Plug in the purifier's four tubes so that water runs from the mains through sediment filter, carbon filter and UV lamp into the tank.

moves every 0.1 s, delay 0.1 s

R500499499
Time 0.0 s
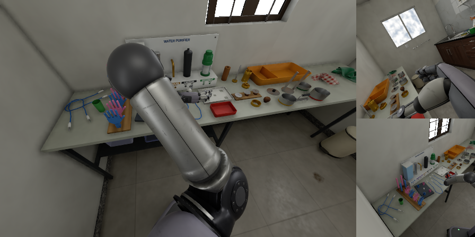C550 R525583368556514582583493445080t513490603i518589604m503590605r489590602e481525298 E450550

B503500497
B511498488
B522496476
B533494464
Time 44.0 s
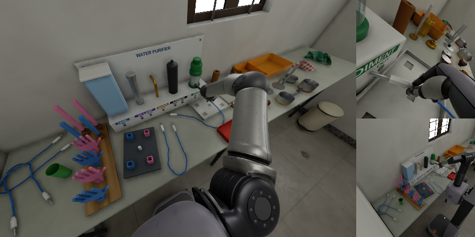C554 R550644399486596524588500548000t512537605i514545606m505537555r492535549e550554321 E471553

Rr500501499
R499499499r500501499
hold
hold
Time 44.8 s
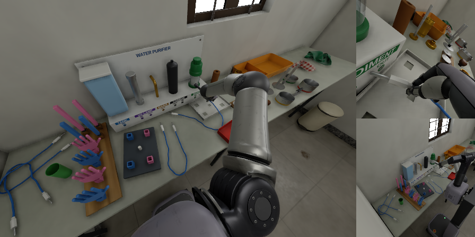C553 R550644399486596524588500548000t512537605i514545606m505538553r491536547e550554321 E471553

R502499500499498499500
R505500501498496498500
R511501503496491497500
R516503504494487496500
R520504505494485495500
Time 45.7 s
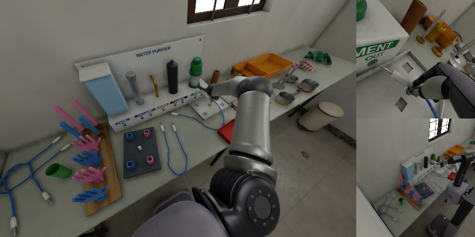C554 R557646401489599513576500565000t512537605i514544606m505538553r491536547e554558320 E471553

R506510499t501513495i502486495
Rt502514495
Ri503485494
Rt502516495i503485494
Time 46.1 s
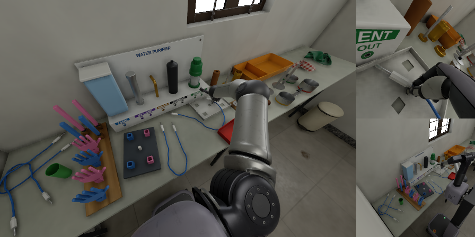C554 R560650402489599511574501567000t512537605i514544606m505538553r491536547e555561320 E471553

hold
Rt502516494i503484494
hold
Rt502516494
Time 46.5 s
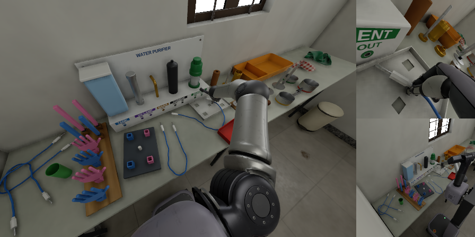C554 R560650402489599511574501567000t512537605i514545606m505538553r491536547e555561320 E471553

Ri503483493
Ri503484493
Rt501508497i502492497m500500502r500499502
Rt500493499i499505499m500499506r500499504
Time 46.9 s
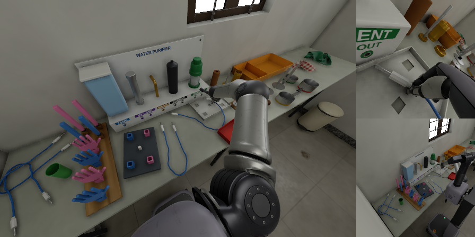C554 R560650402489599511574500567000t513537605i514544606m505538553r491536547e555561321 E471553

Rt500484499i498513499r500498508
Rt500483499i498515499m500500505
Rt500485499i499511500m500500502
Rt500493500m500500502
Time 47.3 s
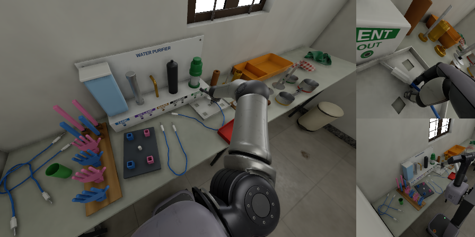C554 R560650402489599511574500567006t513526604i513554605m505537559r492534554e555561320 E471553

Rt500498500m500500502
Rt500501500
Rm500500502
Rt500501500
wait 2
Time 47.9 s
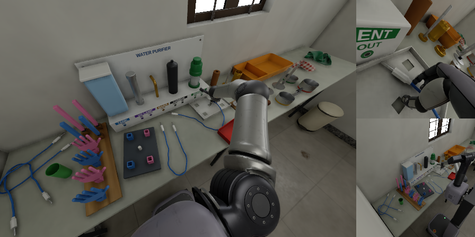C554 R560650402489599511574500567014t513521604i513559605m505537562r492534555e555561320 E471553

hold
R500498499
R500494499
R500488499
R500482499501499500500
R500479499501497501500
R502482498503493504500
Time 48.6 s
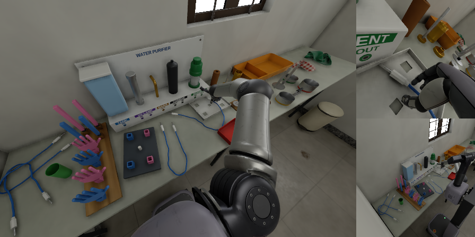C554 R560647402489599511574500568014t513521604i513559605m505537562r492534555e556559320 E471553

R504487497505489507500
R505492497507486510500
R505495496508484511500
R505497496508484512500
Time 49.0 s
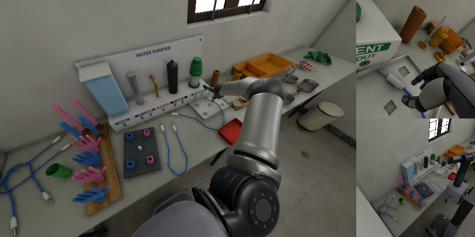C554 R561642401482597514566502575014t513521604i513559605m505537562r492534555e563556316 E471553

R505498496508484512500
R504498496508484512500
R504498497508485511500
R504498498507488508500i500499500
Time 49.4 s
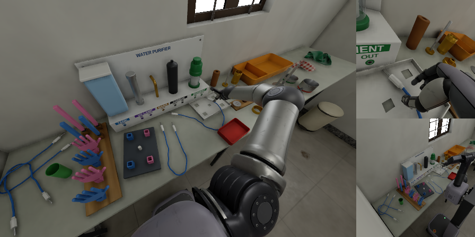C554 R562642401465592517551503586014t513521604i513559605m505537562r492534555e573560310 E471553

R504498499505491505500
R502497499503495503500
hold
hold
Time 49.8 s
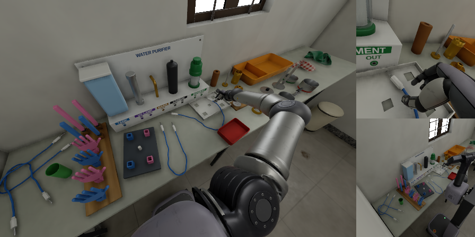C553 R563641401456588519540501592014t513520604i513558605m505537562r492534555e580568305 E471553

hold
hold
R497500499499502499500
R496501500499505497500
